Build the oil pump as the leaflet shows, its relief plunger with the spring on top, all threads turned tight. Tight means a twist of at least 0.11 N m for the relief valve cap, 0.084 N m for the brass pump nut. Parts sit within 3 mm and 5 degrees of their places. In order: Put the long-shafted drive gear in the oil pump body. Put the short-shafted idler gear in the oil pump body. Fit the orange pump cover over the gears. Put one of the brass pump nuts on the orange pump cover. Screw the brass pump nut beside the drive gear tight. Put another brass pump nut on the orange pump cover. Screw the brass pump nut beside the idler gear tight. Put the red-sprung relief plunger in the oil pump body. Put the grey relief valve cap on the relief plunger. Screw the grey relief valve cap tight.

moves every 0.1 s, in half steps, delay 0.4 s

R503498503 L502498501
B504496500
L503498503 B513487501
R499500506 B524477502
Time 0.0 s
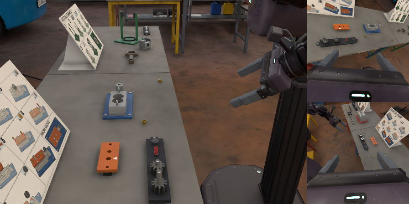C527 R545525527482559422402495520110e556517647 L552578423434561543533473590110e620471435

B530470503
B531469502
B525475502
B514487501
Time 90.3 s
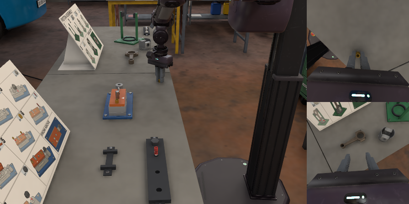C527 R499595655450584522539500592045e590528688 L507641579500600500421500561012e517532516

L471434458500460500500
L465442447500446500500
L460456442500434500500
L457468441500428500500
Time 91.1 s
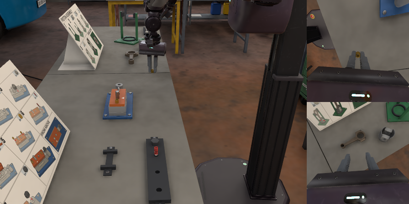C527 R499595655450584522539500592045e590529688 L497624566500600500401500514012e515524502

L443480421500428500500e507492466
L442482419500426500500e508502464
L442482421499428502500e506492477
L448492426499432502500e505494485
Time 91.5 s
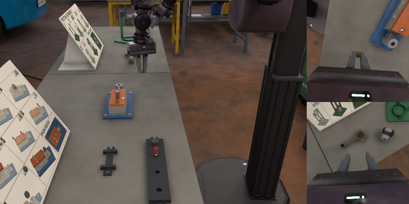C527 R499594655450584522540500592045e590528688 L485619551500600500409500459012e516522491

L456500438500440500500e502504490
L467514452500454500500
L476526465499470502500
L488530479499486502500
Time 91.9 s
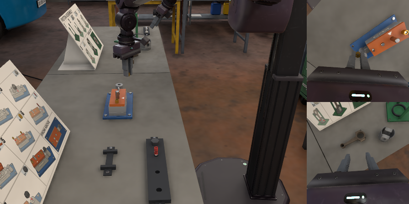C527 R499595655450584522539500592045e590528688 L472616534500600500445500417012e517520482

L498524490
L503512499500500500500
hold
hold
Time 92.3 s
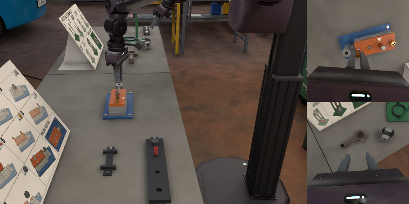C527 R499595655450584522539500592045e590528688 L465620525500600500473500404012e518523480

hold
L503502497
L502506496502500501500
L502508496
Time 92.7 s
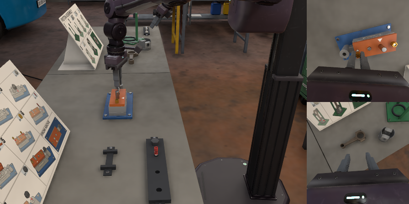C527 R499595655450584522540500592045e590528688 L464622525500600500474500404012e517525481

L503506499
L503504499
L503504499
L503506497
L503506497
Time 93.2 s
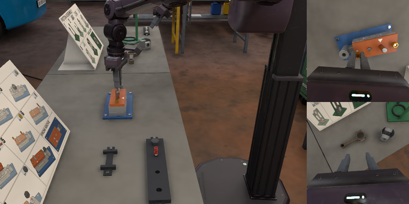C527 R499595655450584522539500592045e590528688 L464623525500600500474500404012e518525480

hold
hold
hold
hold
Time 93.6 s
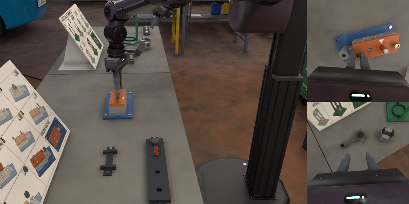C527 R499595655450584522539500592045e590528688 L465625525500600500474500404012e517526481

hold
L502500495
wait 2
L502500495500542500500
L502500495500586500500
L502500495499602502500e497476516
L502500495499602502500
L502500495497602501500
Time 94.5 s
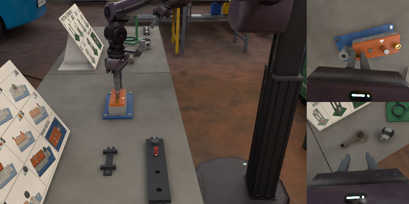C527 R499595656450584522540500592045e590528688 L465625525500600501473500404012e518526481

L502500495497602501500
L502500495500602500500e498496510
L502500495500602500500e498506504
L502500495499602502500e498504504
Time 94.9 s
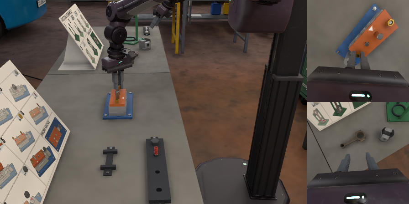C527 R499595656450584522540500592045e590528688 L465625525500600501417500444012e517522482

L501500494499602502500e498506504
L501500494499602502500
L501498494499602502500e498500508
L501500494499602502500e499506502
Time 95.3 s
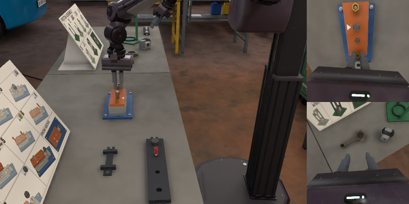C527 R499595655450584522539500592045e590528688 L465625525500600501402500517012e517520484

L501500494499602502500e499502502
L501498494499602502500e498502510
L501498494499604502500e498506504
L501498494499602502500
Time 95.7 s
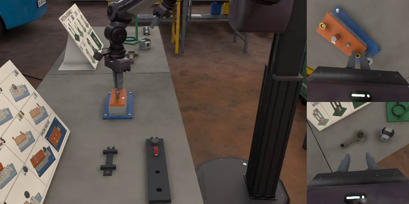C527 R499595656450584522540500592045e590528688 L465625525500600501442500581012e517519484

L501498494499602502500e499502508
L500498496499602502500e499512502
L502498496500602500500e498510504
L502498496500602500500
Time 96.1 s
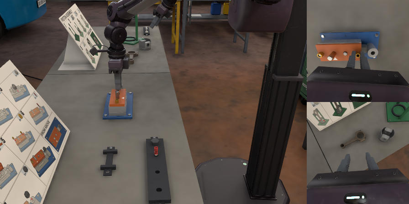C527 R499595655450584522539500592045e590528688 L465626525500600501516500599012e517520484

L502498496499604502500e498498508
L502498496499604502500e499506502
L502498496500602500500e498506504
L502498496500600500500
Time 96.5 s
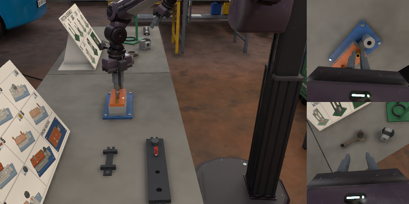C527 R499595655450584522539500592045e590528688 L465626525500600500580500560012e517520483

L502498495500594500500
L502498495500558500500
hold
L502498495500502500500
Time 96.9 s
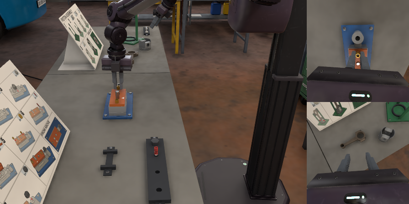C527 R499595655450584522539500592045e590528688 L465626525500600500599500485012e517520484

hold
L502498496500500500510
L502498496500500500509
hold
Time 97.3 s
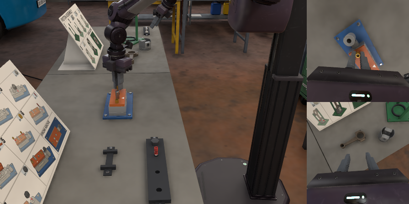C527 R499595656450584522540500592045e590528688 L465626525500600501583500444012e517517485

hold
L503498499500492500500
L503498499500454500500
L503500499500414500500
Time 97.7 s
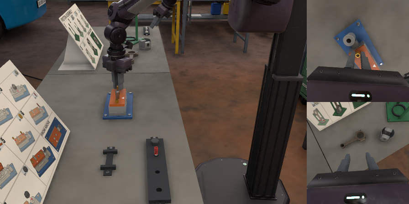C527 R499595655450584522539500592045e590528688 L465626525500600501582500443022e517517485

L503500497500398500500
L503500497500396500500
L503500497500396500500
L503498499500396500500
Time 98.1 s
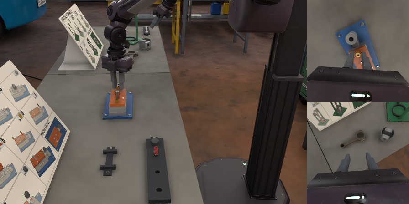C527 R499595655450584522539500592045e590528688 L465625525500600501594500465021e517518484

L503498499500394500500
L503500499500394500500
L503500499500396500500
L503498497500396500500e499518502
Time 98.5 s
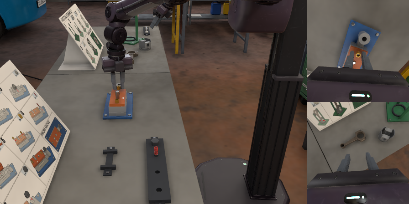C527 R499595655450584522539500592045e590528688 L465626524500600500591500542021e517524482

L503498497500396500500e498510504
L501498498500396500500e499504506
L503498499500394500500e496498509
L503498499500394500500
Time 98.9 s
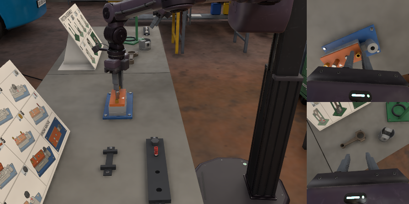C527 R499595655450584522539500592045e590528688 L465626525500600500532500595021e518530480

L503500499500396500500e499504506
L503500497500396500500e499494506
L503498499500396500500
L503498499500394500500e499500506
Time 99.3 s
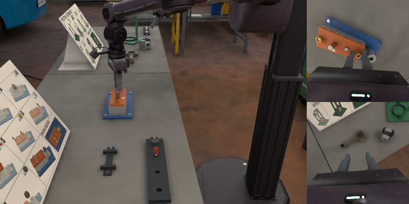C527 R499595655450584522539500592045e590528688 L465625525500600500454500589021e518530480

L502500496500394500500
L502498496500396500500e497500507
L503498497500396500500e497500507
L503498499500396500500e499496508
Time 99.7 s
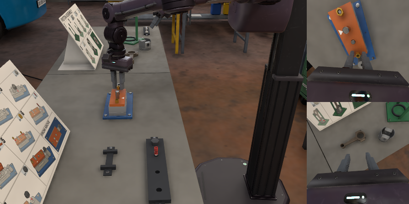C527 R499595655450584522539500592045e590528688 L465626525500600501404500528021e518531479

L503500497500394500500
L503498499500394500500e499506506
L503500497500396500500e499500506
L503498499500402500500e499498508
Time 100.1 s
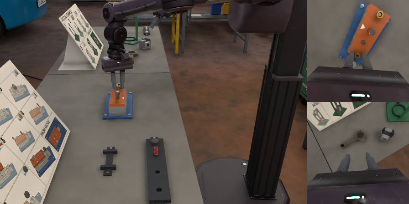C527 R499595655450584522540500592045e590528688 L465626525500600500413500451021e518530479

L503498499502440501500
L503498499502480501500
hold
hold
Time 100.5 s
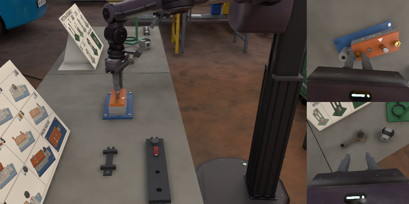C527 R499595655450584522540500592045e590528688 L465626524500600500475500403021e518531480

L503498497500500500479
hold
hold
hold
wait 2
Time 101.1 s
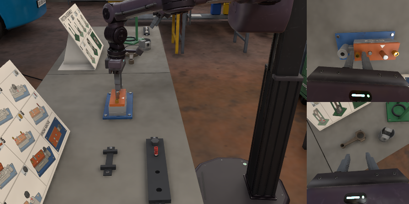C527 R499595655450584522539500592045e590528688 L465626525500600500493500400021e518531479

L502500496500508500500
L502500496500546500500
L502500496500584500500
L502500496500602500500e495476515
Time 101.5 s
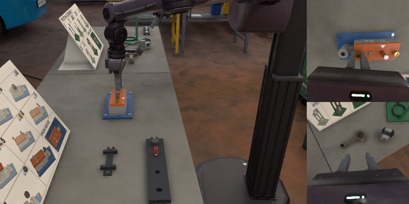C527 R499595656450584522540500592045e590528688 L465625525500600500493500400012e518531479

L502500496499606502500
L502500496499604502500
L502500496499604502500
L502500496499606502500e497476516
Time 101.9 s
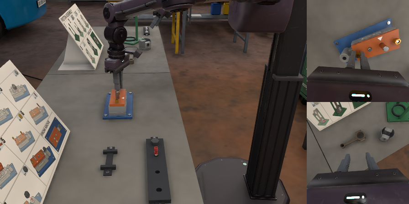C527 R499595655450584522539500592045e590528688 L465626525500600501451501413012e518529480

L502500496500606500500
L503500497500604500500
L503500497499604502500e498492510
L503500497499606502500e498502504
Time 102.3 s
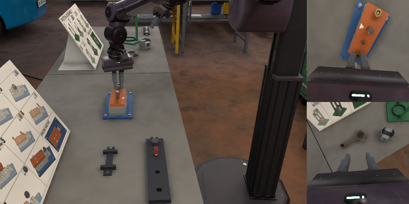C527 R499595655450584522539500592045e590528688 L465626525500600501403500475012e517524481

L504500495500604500500e498506504
L504500495500604500500e498508504
L504500495499604502500e499504502
L504500495500604500500e498502504
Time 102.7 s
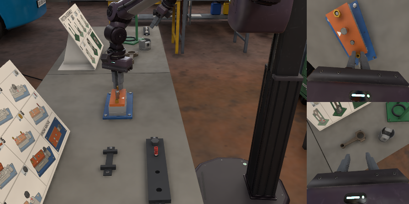C527 R499595655450584522540500592045e590528688 L465626525500600500415500553012e517519484

L504500495500606500500e498504504
L504500495500606500500e498502504
L504500495500604500500e498502510
L505500494500604500500e498506504
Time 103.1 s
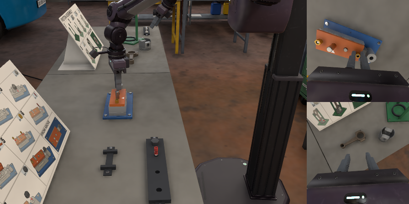C527 R499595656450584522540500592045e590528688 L464626525499600500479499598012e517520483

L505500494500604500500e498506504
L505500494498604499500e498500510
L505500494497604501500e498502510
L503500493499604502500e499508502
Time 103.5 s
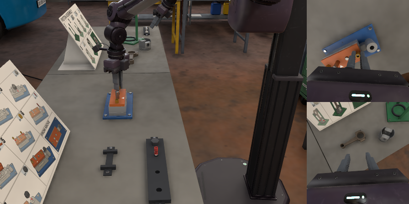C527 R499595656450584522540500592045e590528688 L464626525500600501556500583012e517519484

L503500493500604500500e498506504
L503500493498604499500e497490516
L503500493498598499500
L503500493498560499500
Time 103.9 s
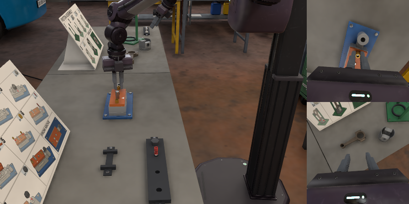C527 R499595656450584522539500592045e590528688 L465626525499600500598501517012e517519484

L503500493498520499500
hold
hold
L503500493500498500510
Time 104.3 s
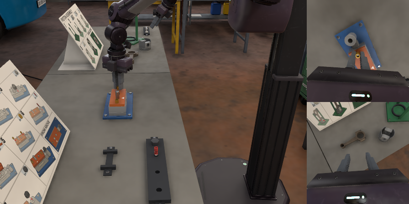C527 R499595656450584522539500592045e590528688 L465626525500600501584501446012e517517485

L503500493500498500509
hold
hold
hold
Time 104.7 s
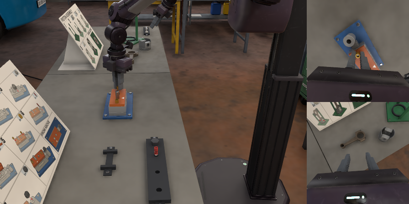C527 R499595655450584522539500592045e590528688 L465626525500600501582501443012e517516486

hold
L502498501499492502500
L502498501500456500500
L503498499500416500500
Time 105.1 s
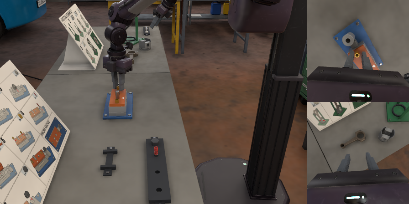C527 R499595655450584522539500592045e590528688 L465626524500600501582500443021e517516485

L501498498500398500500
L502498496500394500500
L503500497500396500500
L503500499500396500500
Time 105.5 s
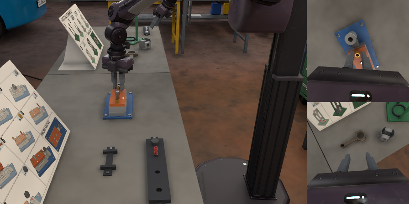C527 R499595656450584522539500592045e590528688 L465626524500600500593500464021e517517485

L501498498500394500500
L503498499500394500500
L503500497500396500500
L503500497500396500500
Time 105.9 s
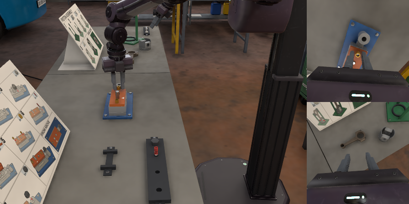C527 R499595655450584522539500592045e590528688 L465626524500600500591500542021e517523482

L503498499500396500500e500510504
L503498499500396500500
L503498499500396500500e499502506
L503500497500396500500e497502507
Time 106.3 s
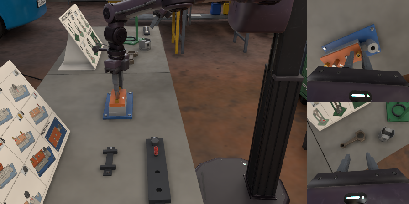C527 R499595655450584522539500592045e590528688 L465626524500600500532500595021e518529480

L501498498499396502500e499498506
L503498499500394500500e499500506
L503496499502394501500e496502505
L503500497500396500500e497504507
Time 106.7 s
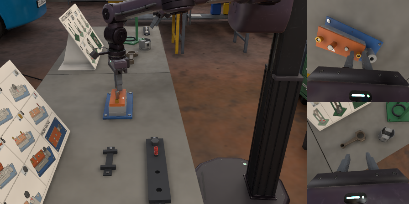C527 R499595655450584522540500592045e590528688 L465626524500600500454500589021e518531480

L503500497500396500500e497504507
L503498499500394500500e499498508
L503498499500394500500
L501498498500396500500e499502508
